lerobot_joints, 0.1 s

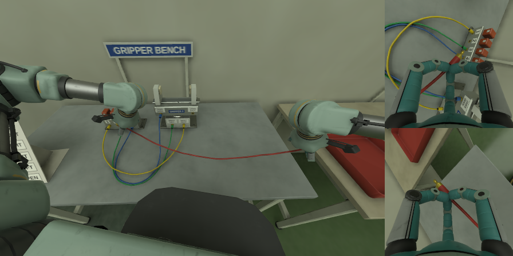R joints 99 55 -101 129 123 -142 12, 442 -371 207, 23 -52 -82, -33 75 -57, 2, tips 0 -8 130, 9 2 134, -9 2 135. L joints 112 51 -119 126 116 -124 5, 447 367 206, 19 53 -82, 29 77 57, 2, tips 0 9 130, 9 -2 134, -9 -1 134. Torso joints 397. Base. Camera 107 11 612, 68 11 -73, 15 -99 0
{"right_j1.pos": 98.8, "right_j2.pos": 55.4, "right_j3.pos": -101.1, "right_j4.pos": 128.6, "right_j5.pos": 123.1, "right_j6.pos": -142.1, "right_j7.pos": 11.5, "right_grip.pos": 1, "right_thumb_x.pos": 0.0, "right_thumb_y.pos": -8.1, "right_thumb_z.pos": 130.1, "right_index_x.pos": 9.2, "right_index_y.pos": 2.2, "right_index_z.pos": 134.4, "right_middle_x.pos": -9.2, "right_middle_y.pos": 1.7, "right_middle_z.pos": 134.8, "left_j1.pos": 112.2, "left_j2.pos": 50.8, "left_j3.pos": -119.2, "left_j4.pos": 125.6, "left_j5.pos": 116.5, "left_j6.pos": -124.3, "left_j7.pos": 5.2, "left_grip.pos": 1, "left_thumb_x.pos": 0.0, "left_thumb_y.pos": 9.1, "left_thumb_z.pos": 130.2, "left_index_x.pos": 8.7, "left_index_y.pos": -1.6, "left_index_z.pos": 134.3, "left_middle_x.pos": -9.0, "left_middle_y.pos": -1.4, "left_middle_z.pos": 134.2, "t1.pos": 397.3, "forward.pos": 0.0, "left.pos": 0.0, "turn_left.pos": 0.0}

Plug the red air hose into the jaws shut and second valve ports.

{"right_j1.pos": 98.8, "right_j2.pos": 55.6, "right_j3.pos": -101.0, "right_j4.pos": 128.6, "right_j5.pos": 123.1, "right_j6.pos": -142.2, "right_j7.pos": 11.4, "right_grip.pos": 0, "right_thumb_x.pos": 0.0, "right_thumb_y.pos": -6.2, "right_thumb_z.pos": 129.3, "right_index_x.pos": -3.7, "right_index_y.pos": -1.9, "right_index_z.pos": 125.1, "right_middle_x.pos": 4.3, "right_middle_y.pos": -2.4, "right_middle_z.pos": 125.2, "left_j1.pos": 112.3, "left_j2.pos": 50.7, "left_j3.pos": -119.2, "left_j4.pos": 125.7, "left_j5.pos": 116.6, "left_j6.pos": -124.3, "left_j7.pos": 5.3, "left_grip.pos": 0, "left_thumb_x.pos": 0.0, "left_thumb_y.pos": 6.9, "left_thumb_z.pos": 128.8, "left_index_x.pos": -4.3, "left_index_y.pos": 2.4, "left_index_z.pos": 125.2, "left_middle_x.pos": 3.9, "left_middle_y.pos": 1.7, "left_middle_z.pos": 125.9, "t1.pos": 397.3, "forward.pos": -10.9, "left.pos": 55.4, "turn_left.pos": 3.2}
